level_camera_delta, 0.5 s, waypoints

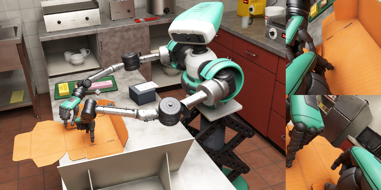R -406 806 1261, -18 91 -38, -41 -42 -81, 19, tips 14 23 124, 15 70 125, 6 43 74, -10 40 66, -21 39 60. L -298 825 1192, -3 100 -1, 46 0 -89, 48, tips 11 -3 125, 14 -87 128, 6 -45 63, -10 -43 56, -22 -42 51. Base. Camera 842, -3 47 88, 100 6 0

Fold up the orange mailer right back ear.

R484458539501499499511t502490500i500509500m500500500r500500500l500500500 L500523497500500498485t504491501i501502500r500500500l501501500 B500500500
